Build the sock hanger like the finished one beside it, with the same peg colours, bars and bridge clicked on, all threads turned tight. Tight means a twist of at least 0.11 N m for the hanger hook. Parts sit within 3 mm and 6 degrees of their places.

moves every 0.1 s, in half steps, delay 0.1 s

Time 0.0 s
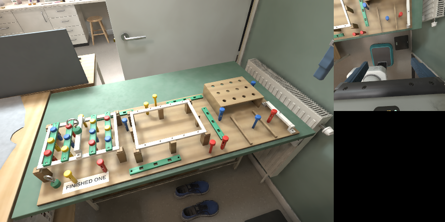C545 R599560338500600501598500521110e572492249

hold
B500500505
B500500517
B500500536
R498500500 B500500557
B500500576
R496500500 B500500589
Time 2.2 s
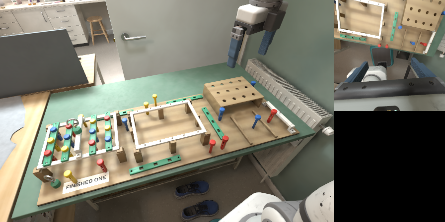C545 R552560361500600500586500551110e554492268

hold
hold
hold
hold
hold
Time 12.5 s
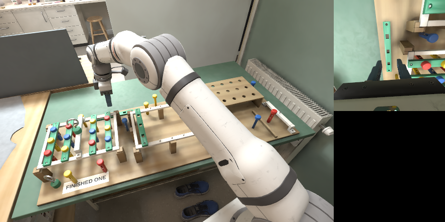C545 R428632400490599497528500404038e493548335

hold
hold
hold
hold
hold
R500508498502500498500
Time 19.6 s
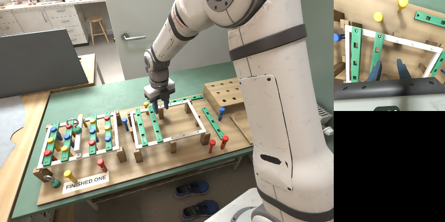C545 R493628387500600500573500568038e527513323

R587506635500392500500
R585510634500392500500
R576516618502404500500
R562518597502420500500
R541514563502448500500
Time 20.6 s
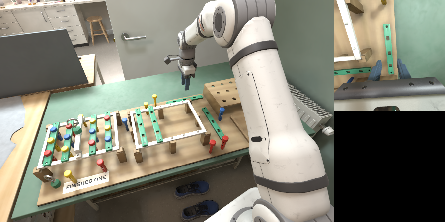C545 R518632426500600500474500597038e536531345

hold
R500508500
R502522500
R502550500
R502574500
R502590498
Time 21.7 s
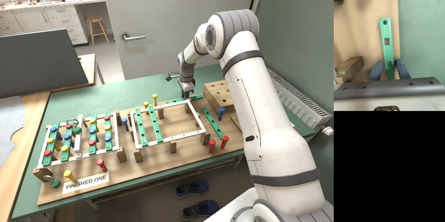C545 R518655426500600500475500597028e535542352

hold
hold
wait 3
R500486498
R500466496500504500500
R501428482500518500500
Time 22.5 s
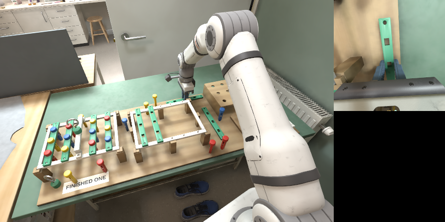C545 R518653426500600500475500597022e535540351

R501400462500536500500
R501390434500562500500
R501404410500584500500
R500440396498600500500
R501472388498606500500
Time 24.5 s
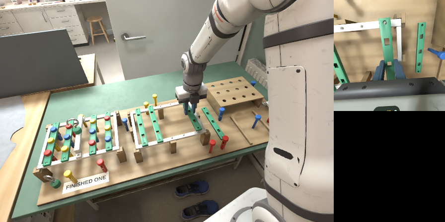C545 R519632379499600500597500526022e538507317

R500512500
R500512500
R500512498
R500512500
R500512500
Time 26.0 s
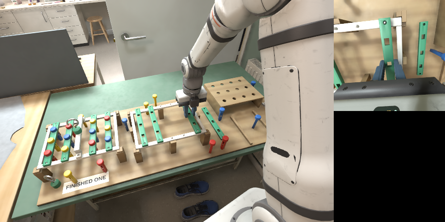C545 R519635379500600500597500525022e538508319

hold
hold
hold
hold
hold
R500498500
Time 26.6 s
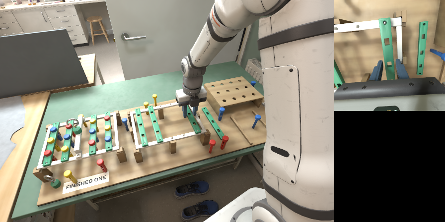C545 R519635379500600500597501525032e538508319

R500492500
R500484500
R504476500
R512472499
R534480501
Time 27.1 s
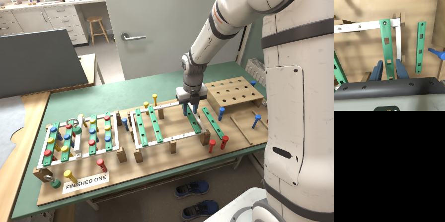C545 R520631379500600500597501525032e539506317

R560492501500498500500
R591502503
R607504504502498500500
R604506502
R586508501
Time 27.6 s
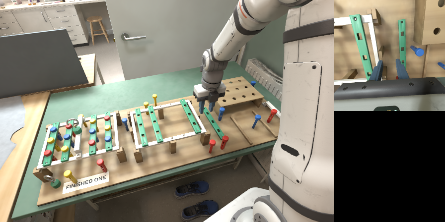C545 R541630380499600500596501527032e548505316

R556510502500498498500
R530508502
R512502501
R504500500
hold
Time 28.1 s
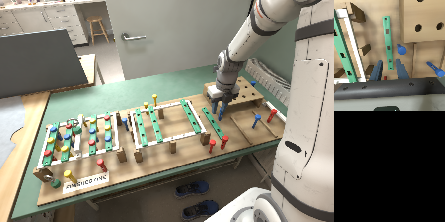C545 R550632380500600500596500527032e552505317

hold
R498510500500500500496
R500522500
R500550500
R502574500
R500588500
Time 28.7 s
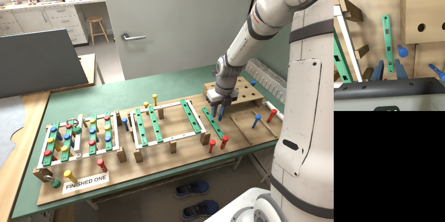C545 R550641380500600500596500527028e551509323

R500586502
R500564500
R500538500500500500484
R500514500
hold
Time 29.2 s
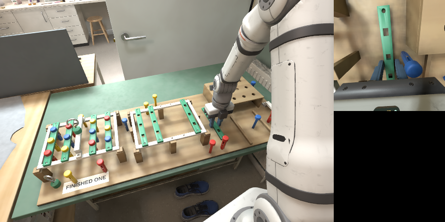C545 R550655381500600500596500527023e551516333

hold
hold
hold
R500484500
R500464500
R492430497
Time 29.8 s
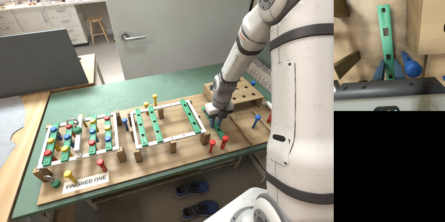C545 R550652381500600500596500527022e551515331

R477402494
R441388487
R406396479500502500500
R369430472
R353466468
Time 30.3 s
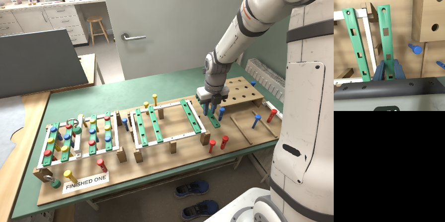C545 R532628377500600501596499527022e544503312

R359496469
R381510473
R422520482498502502500
R459522489
R486516497
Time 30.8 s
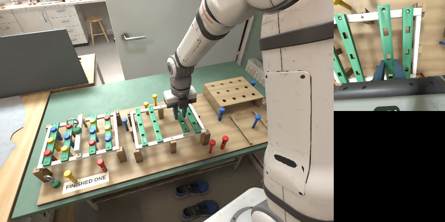C545 R507630371500600500597500526022e533505312

hold
R500502500
hold
hold
R500502500
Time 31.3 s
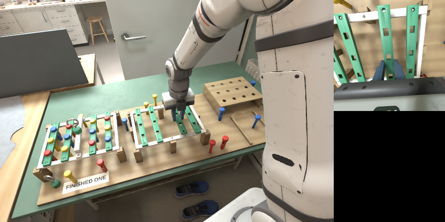C545 R506631371500600500597500526022e533505312

R502506500
R502510500
R502512500
R500512500
R500512500
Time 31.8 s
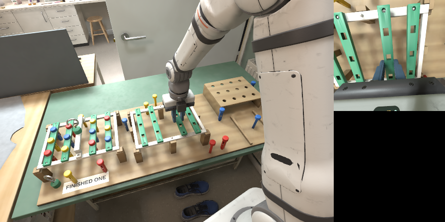C545 R506634371500600500597500526022e532506314

R500510500
R500510500
R500512500
R500514500
R500518500
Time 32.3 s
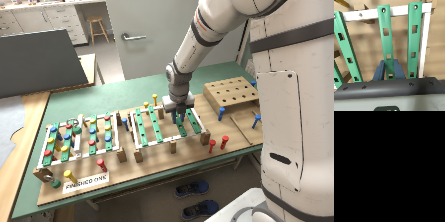C545 R506635371499600501597500526022e532507315

R500524498
R500524500
hold
hold
R500512500
R500502500
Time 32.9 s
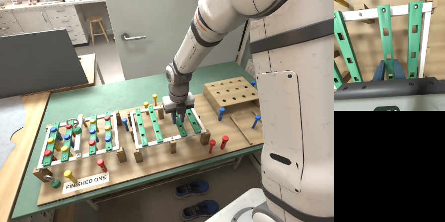C545 R506635371500600500597500526022e532507315

R500500500
R500500500498500500510
hold
hold
hold
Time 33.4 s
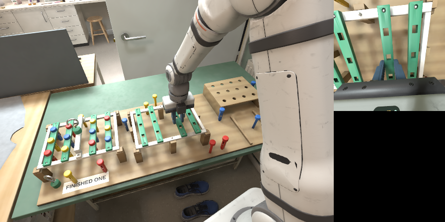C545 R506635371500600500597500526031e532507315

hold
hold
R500496500
R500486500
R502470500500496500504
R512456503502484500500
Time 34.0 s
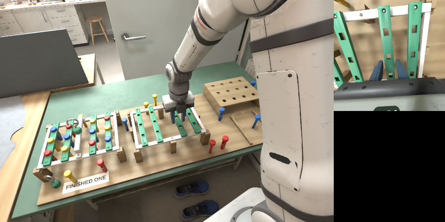C545 R506633371500600499596501527032e533506313

R527448510502468500500
R547464516500444500500
R562484523500422500500
R574498528500406500500
R581500530500400500500
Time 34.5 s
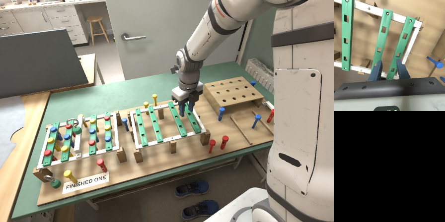C545 R519625375500600500570500571036e539503311

R584500527500396500500
R583500529502396500500
R583504529502394500500
R583510529502394500500
R583518529500396500500
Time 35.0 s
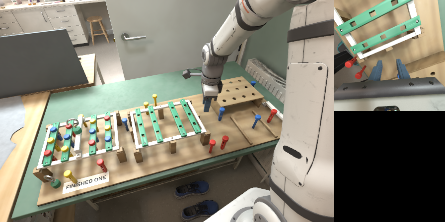C545 R540626383499600501487499599036e548504315

R580520528500400500500
R570522524500410498500
R558520519502426498500
R535514513502452500500
R519508507500474500500
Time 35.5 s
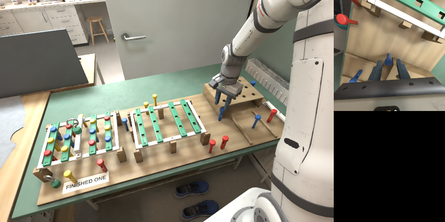C545 R556631388499600500427499568036e555508321

R506502504500490500500
hold
R500500500
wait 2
R500504500
R500512500
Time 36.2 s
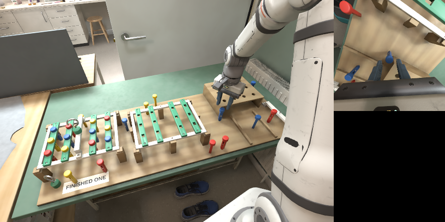C545 R557632389499600500424499565036e555508322

R500524500
R500532498
R500528498
R500518500500500500481
hold
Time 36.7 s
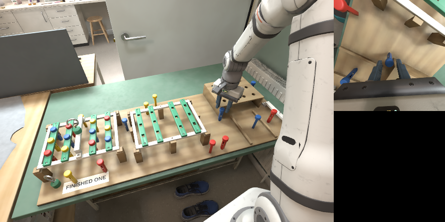C545 R557638389499600500424499565036e555511325

hold
hold
hold
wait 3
R496488498500502500500
R486474495500508500500
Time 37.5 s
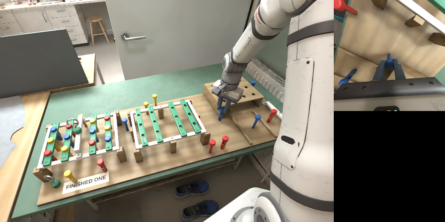C545 R557638389499600500424499565021e555511325

R459442487500522500500
R432416481500536500500
R400398474500552500500
R379402468500564500500
R365428465500572500500
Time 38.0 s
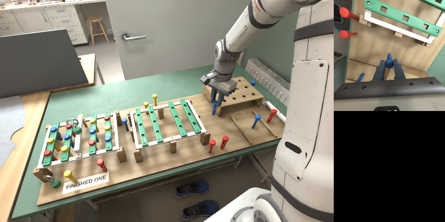C545 R541620384500600501446499584021e547502310

R361458465500574502500
R359482465500574502500
R359494465500574502500
R361502463500574500500
R367506467500570502500
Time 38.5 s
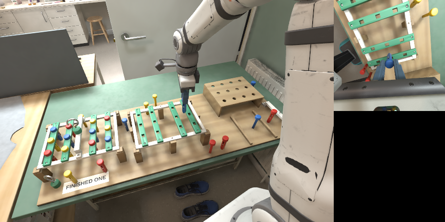C545 R506612375500600502507498600021e536501304

R385510471500560502500
R410512477498548502500
R443510485498532500500
R471506492500516500500
R490502497500506502500
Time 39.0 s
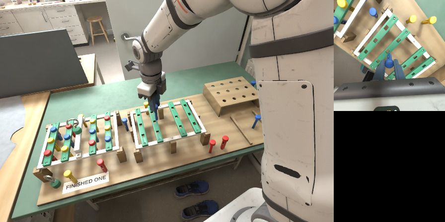C545 R483614369501600501547499588021e527503305

hold
hold
R500502502
R500504500500502500500
R500508500
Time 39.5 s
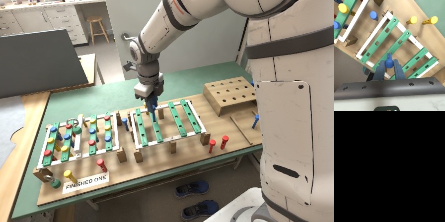C545 R482614369500600501548499588021e527504305

R500512500
R500512500
R500512500
R502512500
R502512500
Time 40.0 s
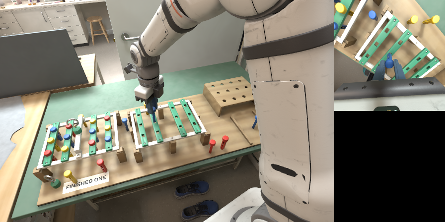C545 R482617369500600501549499587021e526504307

R500512500
R500510500
R500510500
hold
hold
